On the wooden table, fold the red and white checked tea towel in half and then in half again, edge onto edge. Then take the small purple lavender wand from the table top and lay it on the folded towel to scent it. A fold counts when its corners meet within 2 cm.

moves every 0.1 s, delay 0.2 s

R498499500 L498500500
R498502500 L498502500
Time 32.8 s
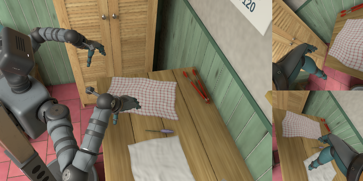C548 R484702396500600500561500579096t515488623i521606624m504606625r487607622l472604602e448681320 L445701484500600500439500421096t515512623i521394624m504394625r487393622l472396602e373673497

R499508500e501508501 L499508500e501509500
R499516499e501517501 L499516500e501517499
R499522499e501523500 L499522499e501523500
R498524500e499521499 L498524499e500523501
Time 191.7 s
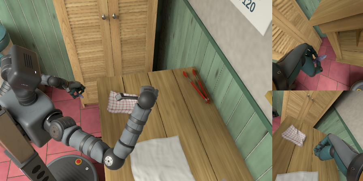C548 R509703407502599511513489598000t514540623i522549625m504549625r487551622l473553610e476703343 L407779492511599494433502425008t518470606i518439607m507457568r490459561l479460555e319735493

R501501498 L501462515500502500500
R499499500 L500476510
L499492504
L499499500
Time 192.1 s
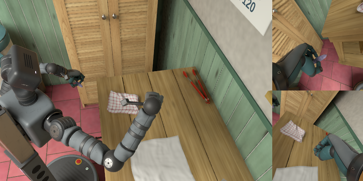C548 R512705404501599510515490598000t514540623i522549625m504549625r487551622l473553610e476704343 L408762499511599494431503427008t518470606i518439607m507457568r490459561l479460555e320729496

hold
hold
hold
Ri501502500 L498500500
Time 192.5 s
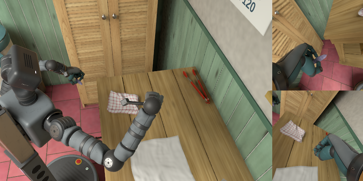C548 R512705404501600510515490598000t514540623i522549625m504549625r487551622l473553610e476704343 L408761499510599493431502427008t518470606i518439607m507457568r490459561l479460555e321729496

hold
L498500500
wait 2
L499483507500501500500
L500465514500502500500
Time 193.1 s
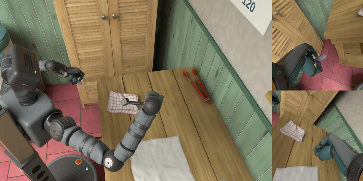C548 R512705404501599510515490598000t514540623i522548625m504549625r487551622l473553610e476704343 L408761499511599493431502427008t518470606i518439607m507457568r490459561l479460555e320729496

L501459515500502500500
L504460513500502500500
L513464505
Ri500502500 L522471496e535490512
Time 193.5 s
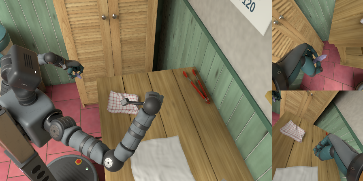C548 R512705404501599510515490598000t514540623i522548625m504549625r487551622l473553610e476704343 L409747504510599493429502429008t518470606i518439607m507457568r490459561l479460555e324723499

L529481486500498500500e541492511
L533490479500497499500
Ri500502500 L535495476500496499500
L535496476500496500500
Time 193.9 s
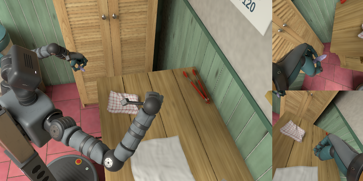C548 R512705404501600510515490598000t514540623i522549625m504549625r487551622l473553610e476704343 L420736501510599493430502428008t518470606i518439607m507457568r490459561l479460555e342720504

L534496475500497500500
L534496475500498499500
L533498474500498499500e541492490
L533500473500498500500e536484490
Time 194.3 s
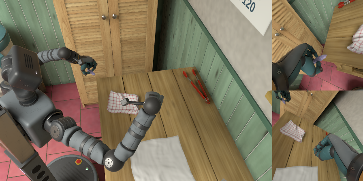C548 R512705404501600510515490598000t514540623i522549625m504549625r487551622l473553610e476704343 L436735490510599493434502425008t518470606i518439607m507457568r490459561l479460555e363717502

L532501472500498500500e536485487
L531502472e535487484
Re500498501 L531503472500499499500e531479483
L531503472500499499500e531478480
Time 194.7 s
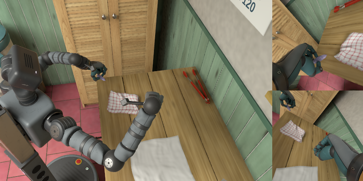C548 R512705404501600510515490598000t514540623i522549625m504549625r487551622l473553610e476704343 L451735478510599494436502423008t518470606i518439607m507457568r490459561l479460555e379711496

L530503472499499500500e532487476
L530503471499499500500e530489474
L531503471e528482471
L530504471500499499500e526477468
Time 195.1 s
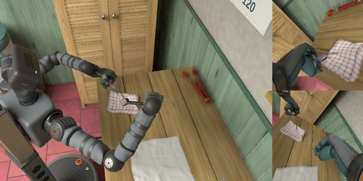C548 R512705404501600510515490598000t514540623i522549625m504549625r487551622l473553610e476704343 L466737466510599493437501422008t518470606i518439607m507457568r490459561l479460555e392703486

L529507473e525485466
L527512475499499500500e523498466
L519521482
L510528489
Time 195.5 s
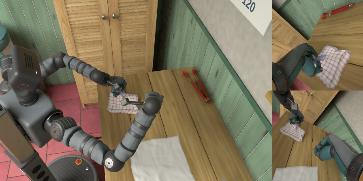C548 R512705404502599510515490598000t514540623i522549625m504549625r487551622l473553610e476704343 L480740453510599493439501421008t518470606i518439607m507457568r490459561l479460555e403697472

L503528495
L500524499
L499518500
L498513499
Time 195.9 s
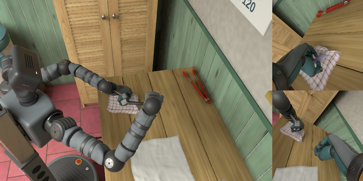C548 R512705404501600510515490598000t514540623i522549625m504549625r487551622l473553610e476704343 L485751449510599493439500421008t518470606i518439607m507457568r490459561l479460555e406704468

L498507499
hold
Rt500503499
hold
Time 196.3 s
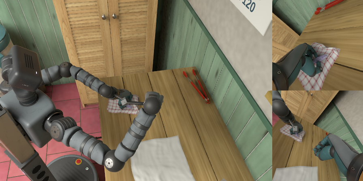C548 R512705404501600510515490598000t514540623i522549625m504549625r487551622l473553610e476704343 L485756449510599493439500421008t518470606i518439607m507457568r490459561l479460555e406706468

Ri501502500
hold
L498498501
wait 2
Rt501504499i500502500
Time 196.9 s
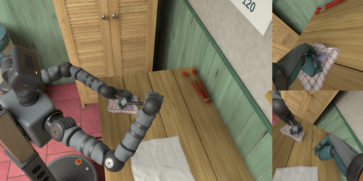C548 R512705404501599510515490598000t513540623i522548625m504549625r487551622l473553610e476704343 L485756449510599493439500421008t518470606i518439607m507457568r490459561l479460555e406706469

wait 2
Ri500502500 Li500501500
L498500500t500499500i500501500
Ri500502500 Lt500501500i500499500
Lt500503500i500498499
Lt500504501i500497500
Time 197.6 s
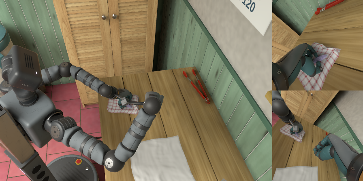C548 R512705404501599510515490598000t513540623i522548625m504549625r487551622l473553610e476704343 L485756449510599493439500421008t518470607i518439608m507457568r490459561l479460555e406706469

L498498500t499506501i499493500m500500502r500500502l500500501
L498492500t499505500i499492500m500500504l500501502
L498484500t499503499m500500504r500501504l500501503
L498476500m500500503r500500502
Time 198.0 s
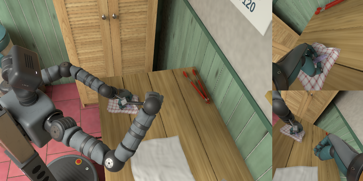C548 R512705404501599510515490598000t513540623i522549625m504549625r487551622l473553610e476704343 L485755449510599493439500421016t517476607i517433608m507457569r490459562l479460556e406705469

L495471502m500500502r500500502l500500502
L486469509500503499500r500500502
L477469516501505499500e481478524
L469475522501507500500e474479530
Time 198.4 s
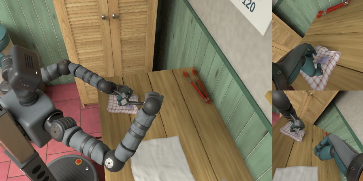C548 R512705404501599510515490598000t513540623i522549625m504549625r487551622l473553610e476704343 L483745450510599493438500421020t517478606i517429607m507457573r490460565l478461559e404699472

L464481524500508500500e469491534
L462483525500508500500e466499534
Rt501503499 L463484526501508500500
Ri501502500 L466486524501508500500
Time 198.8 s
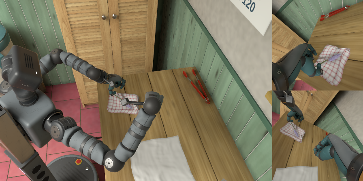C548 R512705404501599510515490598000t513540623i522549625m504549625r487551622l473553610e476704343 L470734460510599493430502428020t517478606i517429607m507457574r491460566l478461559e389694487

L468487521500507500500
L472488519500506500500
Ri500503500 L475489517500505500500
L479491514500504500500
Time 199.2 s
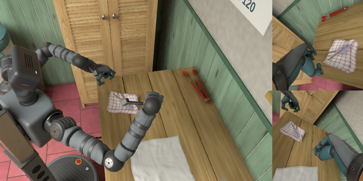C548 R512705404501599510515490598000t514540623i522548625m504549625r487551622l473553610e476704343 L455728470510599492423503437020t517478606i517429607m507457574r491460566l478461559e374694497

L483493511500504500500
Ri500502500 L490496506
hold
hold
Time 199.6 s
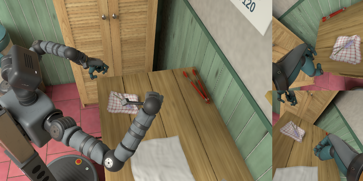C548 R512705404501599510515490598000t514540623i522549625m504549625r487551622l473553610e476704343 L447724476510599492419504442020t517478606i517429607m507457574r491460566l478461559e365695500

hold
L498499500
R501499497t500501499i501506501m500502500r500503500l499502500
R506499491t500490501i501515502m500511501r500508500l498510501
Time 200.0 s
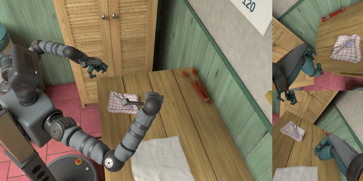C548 R512705404501600510515490598000t514540623i521549625m504549625r487551622l473553610e476704343 L447724476510599492419503442020t517478606i517429607m507457574r491460566l478461559e365695500

R510499486t500478501i502527502m500522501r500519501l499520501
R512499484t501475501i500525500m500524501r500521500l501519500
R512499484t501483500m500516499r501514499l501513499
R510499486t501493499i499507498m500508499r500509499l501509499
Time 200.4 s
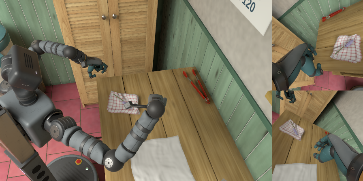C548 R517705399501599510515490598034t514521624i523572627m504569626r487568623l472571611e476703343 L447724476510599492419503442020t517478606i517429607m507457574r491460566l478461559e365694500

R506499490t500499500r500506500l500506499
R502499496i499501499
Rr500502500
hold
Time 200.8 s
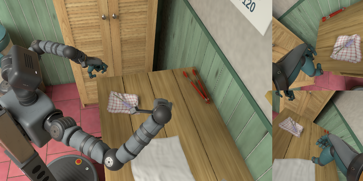C548 R520705395501599510515490598048t514515624i522579625m504577625r487578622l472579609e476702344 L447724476510599492419503442020t517478606i517429607m507457574r491460566l478461559e365694500

Rt501501500i500499500
hold
hold
hold
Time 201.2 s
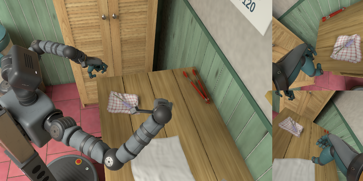C548 R520705395501600510515490598047t515515624i521578625m504577625r487578622l472580609e476702344 L447724476510599492419503442020t517478606i517429607m507457574r491460566l478461559e365694500

hold
hold
hold
hold
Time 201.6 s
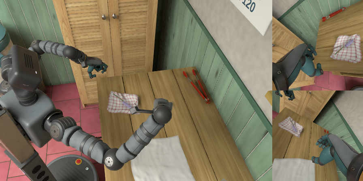C548 R520705395501600510515490598047t515516624i521578625m504577625r487578622l472580609e476702344 L447724476510599492419503442020t517478606i517429607m507457574r491460566l478461559e365694500

done
